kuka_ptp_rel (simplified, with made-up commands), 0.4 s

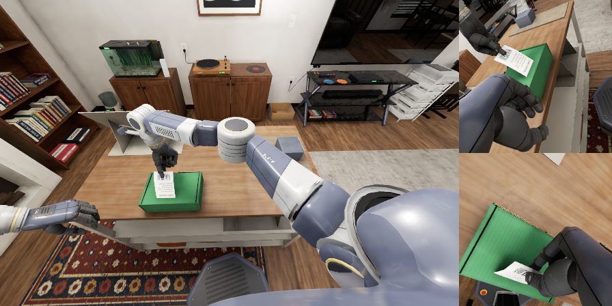R joints -23 83 -84 26 85 -93 70, 480 141 981, -64 19 -75, 67 -33 -66, 0, tips 15 40 124, 17 50 125, 6 45 62, -10 43 56, -22 42 51. L joints 87 59 -75 80 103 -101 -74, 343 377 972, -12 -18 -98, -32 94 -14, 19, tips 15 -30 125, 21 -63 125, 4 -63 125, -12 -64 122, -28 -66 109. Torso joints 636. Base. Head -16 50. Camera 81 -18 1497, 63 -18 -76, -28 -96 0

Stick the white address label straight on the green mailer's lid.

R: PTP_REL {A1 -2.23, A2 -1.98, A3 0.26, A4 -5.79, A5 -0.91, A6 2.39, A7 -3.58}
R: SET_thumb({thumb_x 1.0, thumb_y -0.6, thumb_z -0.1})
L: PTP_REL {A1 0.00, A2 0.01, A3 0.01, A4 -0.08, A5 0.01, A6 -0.03, A7 -0.07}
L: GRIP(18.3)
